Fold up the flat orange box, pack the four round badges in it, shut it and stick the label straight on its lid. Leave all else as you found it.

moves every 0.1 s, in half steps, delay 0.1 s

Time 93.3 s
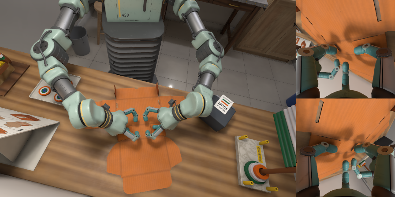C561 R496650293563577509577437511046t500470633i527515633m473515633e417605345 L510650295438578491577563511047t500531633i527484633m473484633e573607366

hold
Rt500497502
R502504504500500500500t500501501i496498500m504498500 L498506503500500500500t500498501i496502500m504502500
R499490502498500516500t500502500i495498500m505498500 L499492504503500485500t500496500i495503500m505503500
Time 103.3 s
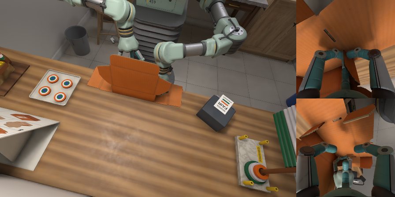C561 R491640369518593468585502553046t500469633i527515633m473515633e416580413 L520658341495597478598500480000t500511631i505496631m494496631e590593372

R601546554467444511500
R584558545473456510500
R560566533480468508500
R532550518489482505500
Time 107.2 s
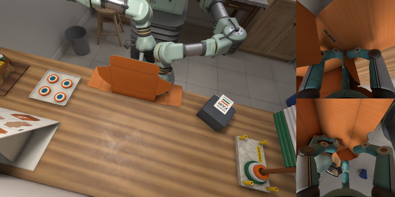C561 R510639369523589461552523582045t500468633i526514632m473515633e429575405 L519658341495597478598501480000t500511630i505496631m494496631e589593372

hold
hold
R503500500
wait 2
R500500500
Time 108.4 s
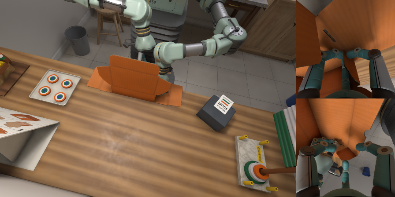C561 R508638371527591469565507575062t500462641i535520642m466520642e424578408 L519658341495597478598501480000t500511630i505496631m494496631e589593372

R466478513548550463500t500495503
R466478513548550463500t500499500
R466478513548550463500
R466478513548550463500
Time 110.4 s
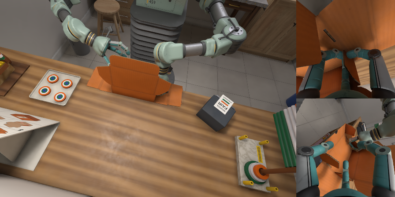C561 R479635376589540478503448414068t500458644i536521644m464521644e392614449 L519658341495597478598500480000t500511630i505496631m494496631e590593372

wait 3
R503498500
hold
R504498498
hold
hold
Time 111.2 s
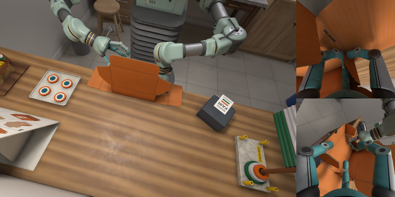C561 R479635375589541478503448414068t500458644i536521644m464521644e392614449 L519658341495597478598501480000t500511630i505496631m494496631e590593372

hold
R500510493500498500500 L503534502
R499520484
R498520479497498500500
R497508476
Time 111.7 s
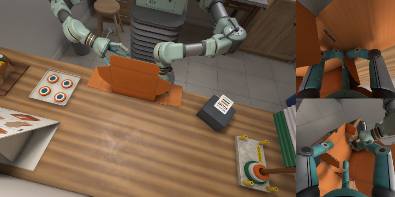C561 R479637374589540479503448415068t500458644i536521644m464521644e393615448 L519658341495597478598501480000t500511630i505496631m494496631e590593372

R495496469497500500500
R494490464
R493492461
R493496461t500501500
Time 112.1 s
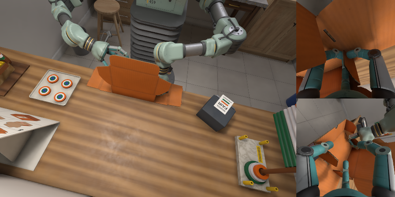C561 R478637369589540479503447415068t500457644i536521644m464521644e395616444 L519658341495597478598501480000t500511630i505496631m494496631e590593372

R495502462
R494506464
R495510465
R496514468500500500500
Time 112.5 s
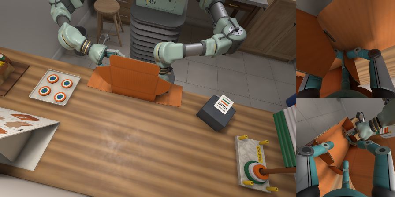C561 R476636362589540479503448415067t500459644i536521644m464521644e398615439 L519658341495597478598501480000t500511630i505496631m494496631e589593372

R497518473502500501500
R497520476503500500500t500498501
R498522482
R500522486500500500500t500495501
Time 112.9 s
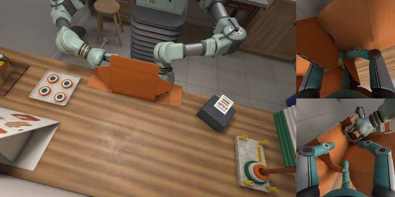C561 R476638358589541480503449414065t500462644i536521644m464521644e400616436 L519658341495597478598501480000t500511630i505496631m494496631e589593372

R500524493502500501500t500494501 L503528502
R501526496t500493501m495500500 L503522502
Rt500493501m494499500
R501526498t500492501m492499501
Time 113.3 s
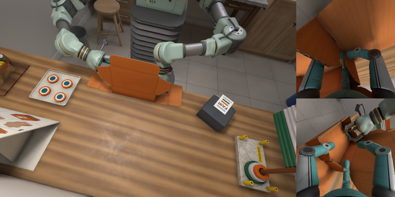C561 R475638356589541480503450413062t500462644i536521644m469522644e401616434 L519658341495597478598500480000t500511630i505496631m494496631e589593372

R501526498t500491501m491499501
Rm490499501
Rt500490501m489499501
Rm488499501 L502520504t500487491i483511484m518511484
Rt500490501m487499501 L500508503501500498500t500495497i494504495m507504495
Rt500489501m486500501 L500498503500498500500t500501500i501500500m499500500
Rm485500501 L500492503497498500500t500502500i502499500m498499500
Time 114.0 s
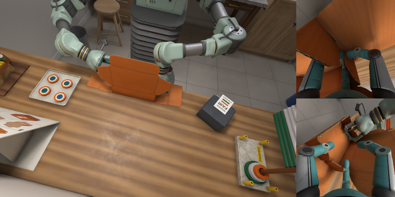C561 R475638356589541480503451413063t500460644i536521644m469520644e401615434 L519658341495597478598500480000t500511631i505496631m494496632e589593372

Rm484500501 L500486503494500501500t500504500i503498500m498498500
Rt500490502m483499501 L500472503493500500500t500504500i503498500m497498500
L500452503492500501500t500513502i513493500m488493500
Rm484497500 L499428504490500503500t500517503i518491501m483491501
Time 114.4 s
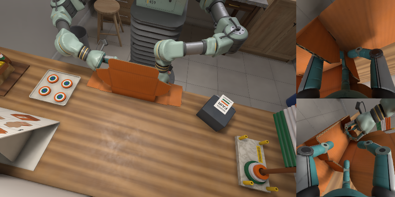C561 R475638356589541480504450414067t500457644i536521644m466523644e401615434 L520655341495597475598500481009t500516631i508494631m491494632e591590372

Rm484496500 L504412508492500504500t500512501m485492501
L521414519508494516500
Rm484495500 L541430529528488530500
Rt500492501m484494500 L572458526540484541500i502499500e614520529
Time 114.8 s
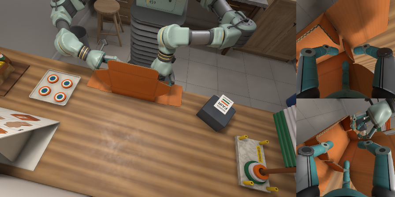C561 R475638356589541480504449414068t500457645i536521644m465524645e401615434 L520642343492596472598503481042t500530632i524486632m475485633e594584373

Rt500493500e504514501 L595484518542484544500e632544542
Rm484493499 L610504511539482545500
L610518511534482541500
Rm484493499 L595544511522482535500
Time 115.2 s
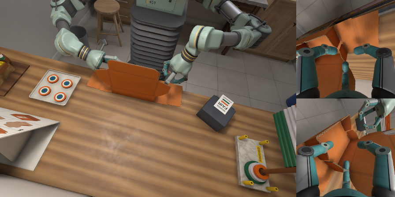C561 R475638356589541480504449414068t500457644i536521644m464523645e400615434 L535637348468595494595532496044t500530632i526485633m474485633e617590380

Rm484493500 L577566513506482529500
Rm484492500 L561584514497482522500
L551584514492482519500
Rt500494501 L534558512
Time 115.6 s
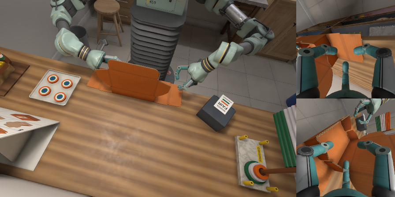C561 R475638356589541480504449414068t500457644i536521644m464522644e400615434 L550647350450587497586550510045t500530632i526485633m474485633e636602393

hold
Rm484493499 L500504500
hold
Rm483493499
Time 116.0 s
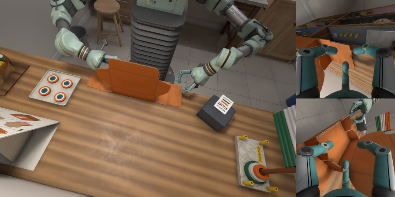C561 R475638356589541479504449414067t500458644i536521644m465521644e400615434 L555655351446584492583555513045t500530632i526485633m474485633e642607399

Rt500494501
hold
L498498499
L498498496
hold
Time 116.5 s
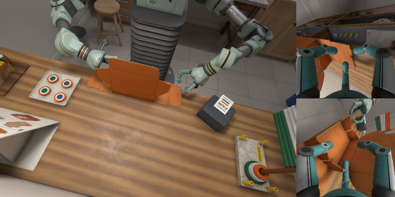C561 R475638356589541479504449414067t500458644i536521644m465521644e400615434 L555655351446584492583554513045t500530632i526485633m474485633e641607399

Rm482493500 L497500498
hold
Rt500494501m482494500
hold
Rt500494501m482494499 L494506501
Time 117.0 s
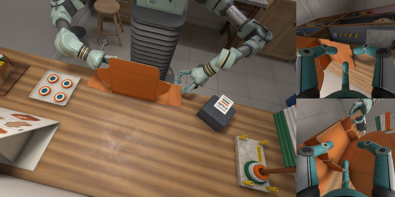C561 R475638356589541479504449414067t500458644i536521644m464520645e400615434 L555655351446584492583554513045t500530632i526485633m474485633e641607398

L486524502
L471532506
L455522508
L454494509
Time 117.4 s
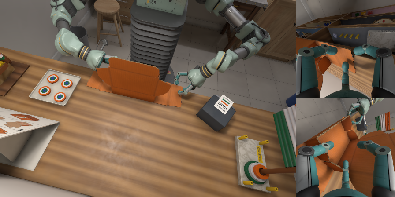C561 R475638356589541479504449414066t500459644i536521644m464520645e400615434 L551659351446584492583554513045t500530632i526485633m474485633e640609398

Rm481495499 L467456506
L478426504
L475406504500500497500
L461404507500500493500
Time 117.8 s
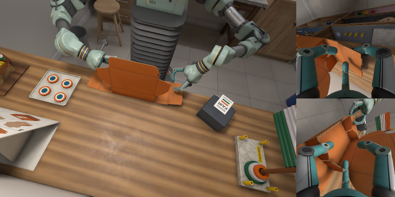C561 R475638356589541479504449414066t500459644i536521644m464520645e400615434 L545649352447584492583554513045t500531632i526485633m474485633e636605393

Rt500493501 L441404510503500490500e447442450
L426414514504500488500e432442444
Rt500492500 L412428516502500487500t500499500e418442442
L410448517501500488500
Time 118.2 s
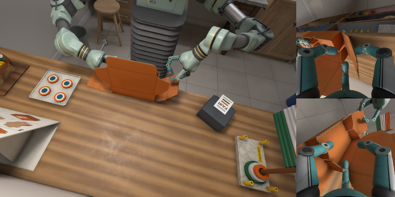C561 R475638356589541479504448414067t500459644i536521644m464520645e400615434 L535634354452587493586549513045t500531632i526485633m474485633e628598387

Rm481496499 L412466516501500488500
Rt500492501 L428482512t500499500
L453492508501500496500
L492496497503504500500
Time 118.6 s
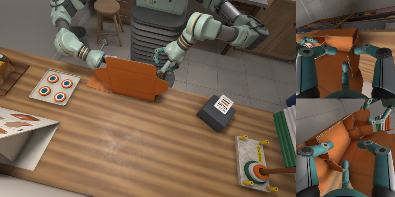C561 R475638356589541479504448414067t500458644i536521644m464520644e400615434 L520628357458590493589543513045t500531633i526485633m474485633e611590377

L544494480505514506500
L584492464506522512500
L606492458508526516500t500499500
L607496456507526517500
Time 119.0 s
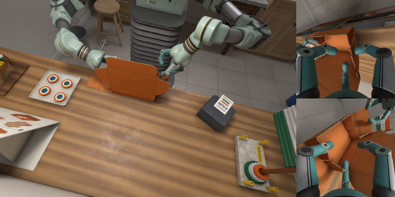C561 R475638356589541479504448415067t500458644i536521644m464521644e400615434 L531627353453588502588547505045t500530633i526485633m474485633e620591381

L603508458503526520500
L599524457499524522500
L595542459497522525500t500501500
L580562463496518527500
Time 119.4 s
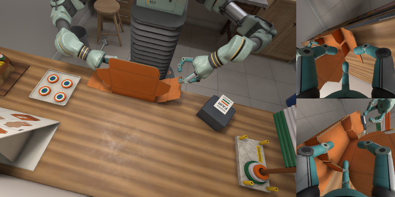C561 R475638356589541479504448415067t500458644i536521644m464521644e400615434 L547629346443582510582557494044t500530633i526485633m474485633e629594387

L557582472494514525500
L517584483494510523500
Rt500493502m482496499 L468568497491504516500
L431532507493502510500
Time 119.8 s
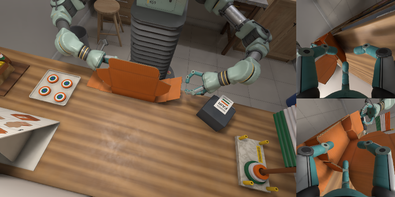C561 R476638356589542479504448414067t500458644i536521644m464521644e400615434 L555645341431571513570570485045t500531633i526485633m474485633e634606392

L415484516
L415450516498500499500
L415438516497498490500
L412448516498498486500
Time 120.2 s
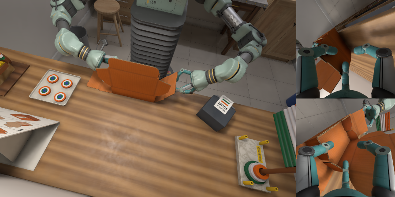C561 R475638356589541479504448414067t500458645i536521644m464521644e400615434 L542641344430571511569570484045t500531633i526485633m474485633e630607389

L415462516498500486500
Rt500492500 L424478514498500486500
L435492513496500485500
L446504511495500479500
